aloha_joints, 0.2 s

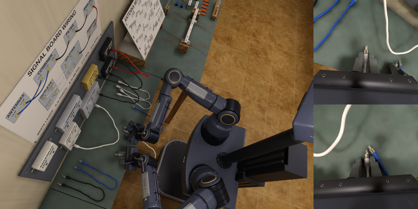R joints 6 81 53 99 -122 82 108, 528 20 816, 56 -12 -82, -20 -98 0, 21. L joints 41 55 55 123 -126 52 115, 513 160 863, 62 -9 -78, 26 -92 31, 12. Torso joints 507. Base. Camera 430 337 1985, 0 -43 -91, -94 -31 15
[0.720, 0.967, 0.966, 2.140, -2.201, 0.906, 2.003, 0.11, 0.108, 1.422, 0.932, 1.721, -2.121, 1.425, 1.885, 0.19, 0.507, 0.000, 0.000, 0.000]

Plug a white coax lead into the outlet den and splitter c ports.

[0.720, 0.967, 0.967, 2.140, -2.200, 0.906, 2.003, 0.00, 0.108, 1.424, 0.931, 1.720, -2.121, 1.424, 1.884, 0.00, 0.507, 0.000, 0.000, 0.000]
